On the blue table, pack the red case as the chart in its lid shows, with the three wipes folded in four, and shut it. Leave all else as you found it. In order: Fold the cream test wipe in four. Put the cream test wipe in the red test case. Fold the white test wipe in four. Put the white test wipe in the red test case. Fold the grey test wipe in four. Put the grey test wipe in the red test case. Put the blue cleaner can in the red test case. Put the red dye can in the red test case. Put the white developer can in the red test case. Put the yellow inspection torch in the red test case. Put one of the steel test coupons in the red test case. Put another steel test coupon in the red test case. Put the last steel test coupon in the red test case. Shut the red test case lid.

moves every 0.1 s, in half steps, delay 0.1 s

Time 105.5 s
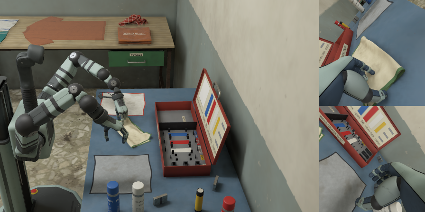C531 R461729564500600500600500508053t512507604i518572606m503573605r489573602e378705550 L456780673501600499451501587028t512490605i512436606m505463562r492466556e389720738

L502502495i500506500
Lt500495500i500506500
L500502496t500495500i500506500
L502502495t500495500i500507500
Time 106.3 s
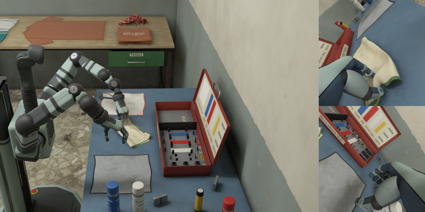C531 R461729564500600500600500508053t512507604i518572606m503573605r489573602e378705550 L457780671502600499451502587013t513482605i513449606m505463562r492466556e390719736

L501504497t500494500i501508499
L500504496t500494499i501508498
L500502496t500494500i501508498
L501502497t501493499
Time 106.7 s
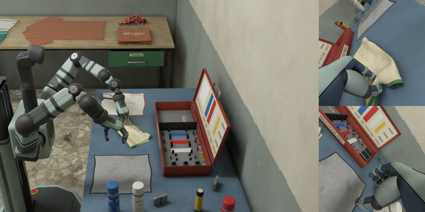C531 R461729564500600500600500508053t512507604i518572606m503573605r489573602e378705550 L457780670502600499451502587004t512477605i514458605m505463562r492466556e391719735

Lt500494500
Lt500493499
Lt500493499
Lt500492499
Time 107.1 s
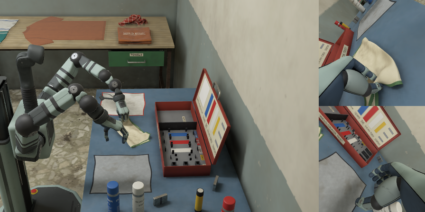C531 R461729564500600500600500508053t512507604i518572606m503573605r489573602e378705550 L458780669501600499451502587000t512473605i514459605m505463562r492466556e391719735

hold
Lt501492499
L500504500t501495499i500501500
Lt503482494i503515494m500500499r500500499
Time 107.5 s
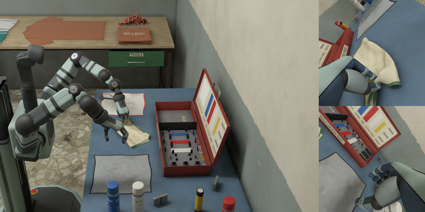C531 R461729564500600500600500508053t512507604i518572606m503573605r489573602e378705550 L458780669501600499451502587000t512471605i514458605m505463562r492466556e391719735

Lt505470485i506527484m500500497r500500497
Lt506460477i508535475
Li508534474m500500497
Lm500500497r500500498
Lr500500498
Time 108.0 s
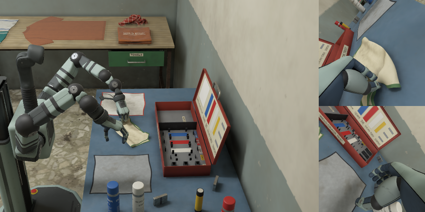C531 R461729564500600500600500508053t512507604i518572606m503573605r489573602e378705550 L458780669502600499451502587000t511470605i515460605m505463559r492466553e392719735

Lm500500497r500500498
Lr500500498
Lm500500498r500500498
L498502501m500500498r500500498
L502494495501500502500m500500498r500499498
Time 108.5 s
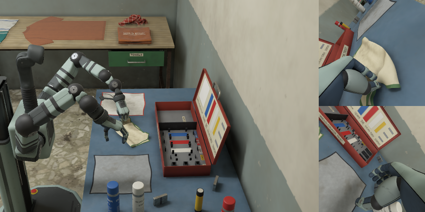C531 R461729564500600500600500508053t512507604i518572606m503573605r489573602e378705550 L458780669502600499451502587000t511470605i515460605m505463555r492466550e392719735

L508486488
L508480483m500499498
L508478483r500499499
L509476482500500500500
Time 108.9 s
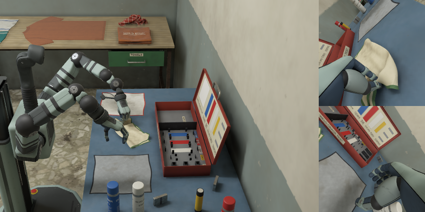C531 R461730564500600500600500508053t512507604i518572606m503573605r489573602e378705550 L460777666501600499451501587000t511470605i515460605m505463553r492465548e393718732

L511474482501500502500
L510472480r500499499
L510470480
L510468480500498500500
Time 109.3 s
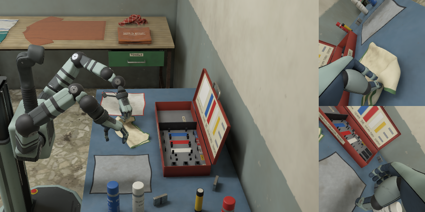C531 R461729564500600500600500508053t512507604i518572606m503573605r489573602e378705550 L462772662500600500451500587000t511470605i515460605m505462552r492464547e395716727

L512468479500496500500
L513466476500496500500
L513464476500496500500
L513462476500494500500i508534474
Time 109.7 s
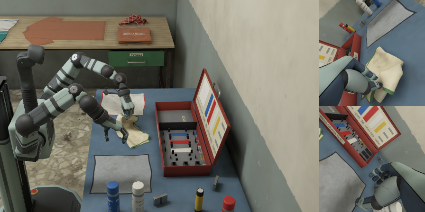C531 R461729564500600500600500508053t512507604i518572606m503573605r489573602e378705550 L466764657499600500448500586000t511470605i515459605m505462552r492464546e396713720

L512460479499494498500
L509460482499494498500
L507458486500494500500
L504458489500492500500
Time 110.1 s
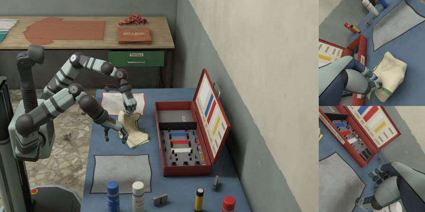C531 R461729564500600500600500508053t512507604i518572606m503573605r489573602e378705550 L469756652500600500445500583000t511470605i515459605m505462552r492464546e396711713

L499456494500492500500
L497454497500490500500
L495452498500488500500
L495452498500488500500
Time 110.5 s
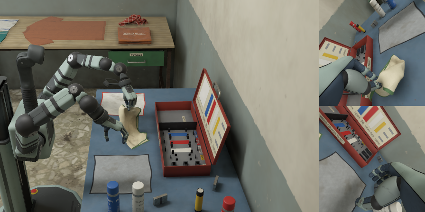C531 R461729564500600500600500508053t512507604i518572606m503573605r489573602e378705550 L469746651499600500439500579000t511470605i515459605m505462552r492464546e395708708

L496454500500488500500
L496456500500490500500
L493456499500490500500
L492458502500486500500
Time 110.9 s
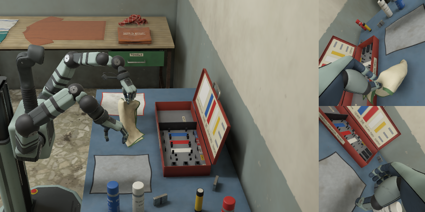C531 R461730564500600500600500508053t512507604i518572606m503573605r489573602e378705550 L469736650499600500432500574000t511470605i515460605m505462552r492464546e392705702

L491460504500484500500
L487462506499484498500
L486466509500484500500
L485468511500484500500
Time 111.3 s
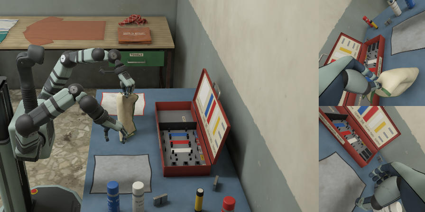C531 R461730564500600500600500508053t512507604i518572606m503573605r489573602e378705550 L467727650500600500424500565000t510470605i515460605m505462552r492464546e388702698

L484470512500486500500
L482472513500486500500
L482474513500486500500
L484474512500488500500
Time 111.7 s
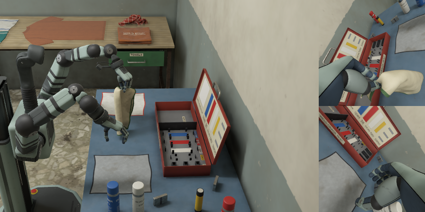C531 R461730564500600500600500508053t512507604i518572606m503573605r489573602e378705550 L464721653499600500417500556000t510470605i515460605m505462552r492464546e384700695

L485478511500490500500
L490488507
hold
hold
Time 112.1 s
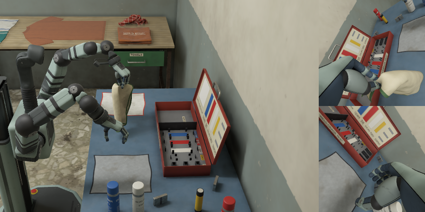C531 R461729564500600500600500508053t512507604i518572606m503573605r489573602e378705550 L461717654500600500414500551000t510470605i515460605m505462552r492464546e381698694

hold
hold
hold
L498500505
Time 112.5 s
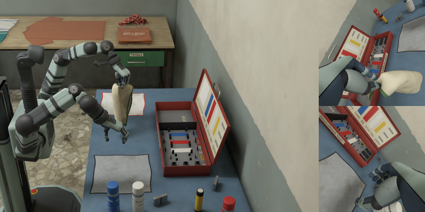C531 R461730564500600500600500508053t512507604i518572606m503573605r489573602e378705550 L462718654499600500414500551000t510470605i515460605m505462552r492464546e381698694

hold
hold
hold
hold
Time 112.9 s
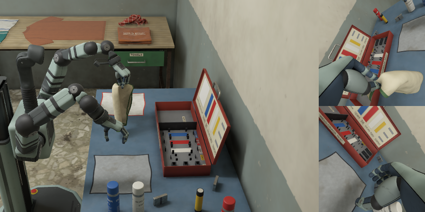C531 R461730564500600500600500508053t512507604i518572606m503573605r489573602e378705550 L462718655499600500414500551000t510470605i515460605m505462552r492464546e381698694

hold
hold
hold
hold
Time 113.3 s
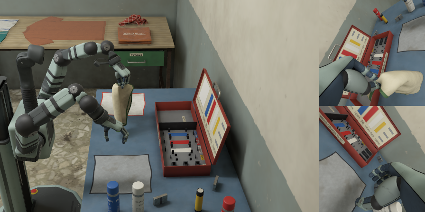C531 R461730564500600500600500508053t512507604i518572606m503573605r489573602e378705550 L462718655499600500414500551000t510470605i515460605m505462552r492464546e381698694

hold
hold
hold
hold
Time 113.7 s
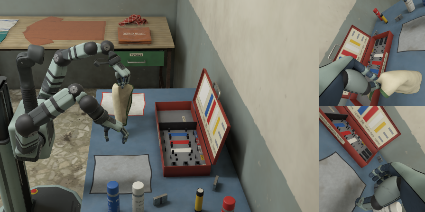C531 R461730564500600500600500508053t512507604i518572606m503573605r489573602e378705550 L462718655499600500414500551000t510470605i515460605m505462552r492464546e381698694

hold
hold
hold
R499488503e506492499 L498490501i508534475e507494497
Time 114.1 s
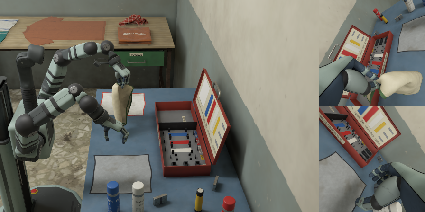C531 R461729564500600500600500508053t512507604i518572606m503573605r489573602e378705550 L462718655499600500414500551000t509470605i515460604m505462552r492464546e381698694

R499474503e506478499 L498476501e507478497
R496460502e503464501 L497462503e505466496
R496450502e504456509 L495450504e504462489
R496448502e504456509 L497450503e504462489
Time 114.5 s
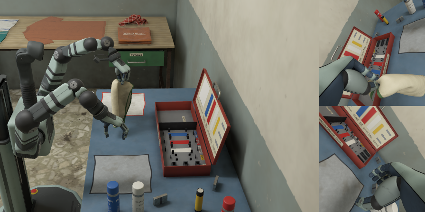C531 R461723564500600500600500508053t512507604i518572606m503573605r489573602e379701550 L462711655499600500414500551000t509470605i515460604m505462552r492464546e382694693

R498458501e503460503 L499458503e503462497
R499460503e503460501 L498460501e503462497
R498458501e503460501 L498458501e503462497
R496460502e502462499 L496460502t511462478e502462499
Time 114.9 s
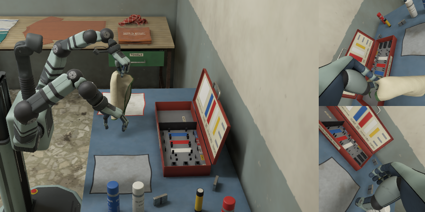C531 R461713564500600500600500508053t512507604i518572606m503573605r489573602e379691551 L462701655499600500414500551000t504466603i515464603m505462552r492464546e382685692

R497460503e502462499 L496462502t511478487i503514488e501462502
R497462503e503462497 L497464503t508486492i502509493e502460504
R499474503e501468488 L497474503i502509492e502462510
R498490501 Lt506493497i501504497
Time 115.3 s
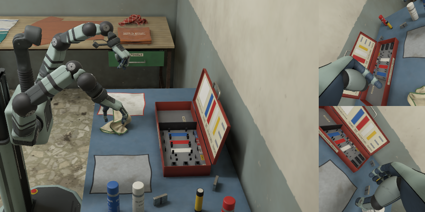C531 R461705564500600500600500508053t512507604i518572606m503573605r489573602e379683551 L462693655499600500414500551000t509448596i518477596m505460552r492464546e382676692

Lt506490495i502507495m500502501r500500501
Lt505488493i501506495
Lt505490495i501505497
Lt504498499i501499501m500501499r500499498
Lt503503501i500494504m500499499
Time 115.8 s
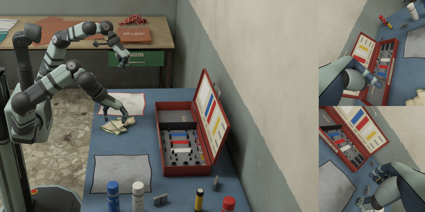C531 R461705564500600500600500508053t512507604i518572606m503573605r489573602e379681549 L462693655499600500414500551000t510449597i518478596m505460553r492464547e382674694

Lt502509503i499491505m500499498
Lt502513505i499485507m500500499
Lm500503500r500501502 B501500500
Lt502510504i500487506m500503502r500501503 B508500500
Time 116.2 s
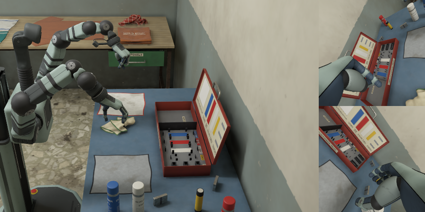C531 R461705564500600500600500508053t512507604i518572606m503573605r489573602e379681549 L462693655499600500414500551000t509453598i517473599m505459552r492463545e382674694

Li501493503m500503503r500502504 B520500500
Lm500501503 B533500500
Lm500501503r500501502 B542500500
Lt502504501 B547500500
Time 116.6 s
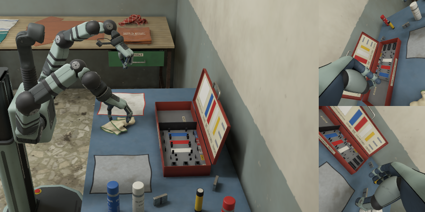C531 R468704565500600500600500508053t512507604i518572606m503573605r489573602e387681550 L468692655500600500414500551000t508459601i517466603m505463555r492465549e390674694

Li501495502r500500501 B546500499
B542500499
B534500500
B522500500
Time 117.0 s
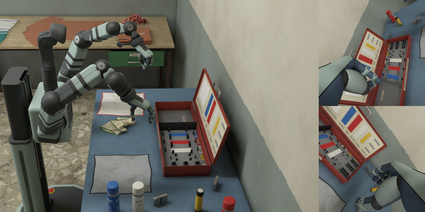C531 R490705566499600500600501508053t512507604i518572606m503573605r489573602e407681552 L491693657499600500414499551000t508460601i517464603m505463557r492465550e410674696

B509500500
hold
hold
hold
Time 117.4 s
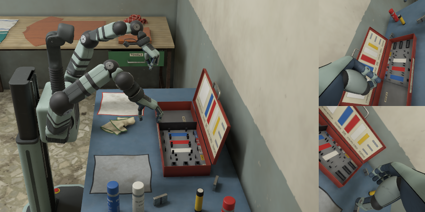C531 R495704567500600500600500508053t512507604i518572606m503573605r489573602e412681552 L496693657499600500414500551000t508461601i517463604m505463557r492465550e415673697

hold
hold
Li501497501
hold
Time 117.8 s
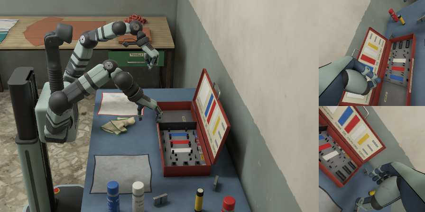C531 R495705567500600500600500508053t512507604i518572606m503573605r489573602e413681552 L496693657499600500414499551000t508461601i517463604m505463557r492465550e416674696

hold
hold
L505500511500498500500
L511502519500496500500
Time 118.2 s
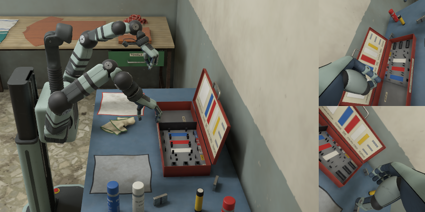C531 R495704567500600500600500508053t512507604i518572606m503573605r489573602e413681552 L495693657500600500414500551000t508461601i518463604m505463557r492465550e416674696

L511502524500494500500
L512500525500494500500
L513502527500494500500
L514506526500494500500
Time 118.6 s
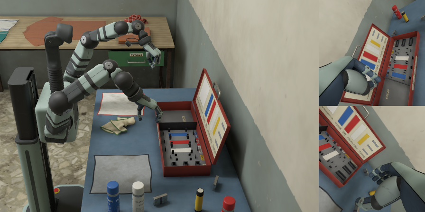C531 R495705567500600500600500508053t512507604i518572606m503573605r489573602e413681552 L498693662499600500412499548000t508461601i518462604m505463557r492465550e417674697

L515506528499494498500
L515506528499492498500
L515508528500492500500
L515510528500492500500
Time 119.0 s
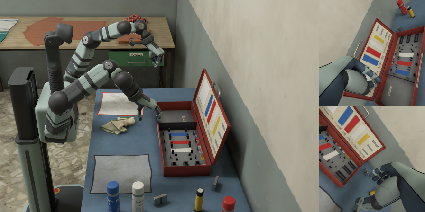C531 R495705567500600500600500508053t512507604i518572606m503573605r489573602e413681552 L502695667500600500410500543000t508461601i518462604m505463557r492465550e419675698

L515512528500492500500
L514514526500492500500
L514514525500492500500i500498501
L512514525500492500500
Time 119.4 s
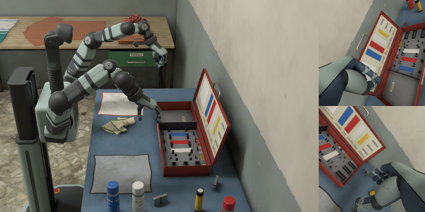C531 R495705567500600500600500508053t512507604i518572606m503573605r489573602e413681552 L506698673499600500407500538000t508461601i518462604m505463557r492465550e421676700

L511516524501490497500
L510518522501490497500
L507518519500492500500
L508518516500492500500
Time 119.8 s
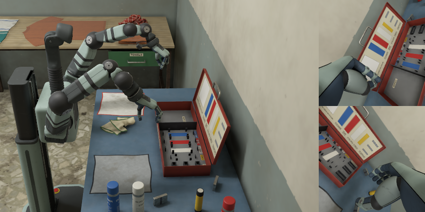C531 R495705567500600500600500508053t512507604i518572606m503573605r489573602e413681552 L509701678500600500405500531000t508461601i518462604m505463557r492465550e422677702

L507518515500492500500
L503520512500494500500
L502522510500496500500
L502522510500496500500
